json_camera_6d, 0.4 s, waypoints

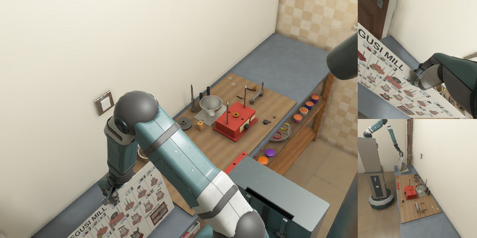R -230 284 1248, 18 75 64, -75 -32 58, 0, tips 15 39 124, 24 52 126, 6 52 125. Base. Camera 1378, -8 -70 -71
{"arm": {"position": [-0.230, 0.284, 1.248], "rotation": [-0.638, 0.585, -0.501, -0.748, -0.317, 0.583], "gripper": 0.000, "thumb": [0.015, 0.039, 0.124], "index": [0.024, 0.052, 0.126], "middle": [0.006, 0.052, 0.125]}, "base": [0.000, 0.000, 0.000]}

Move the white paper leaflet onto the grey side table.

{"arm": {"position": [-0.233, 0.298, 1.267], "rotation": [-0.638, 0.585, -0.501, -0.744, -0.301, 0.596], "gripper": 0.000, "thumb": [0.018, 0.054, 0.118], "index": [0.021, 0.043, 0.122], "middle": [0.005, 0.045, 0.122]}, "base": [0.000, 0.000, 0.000]}
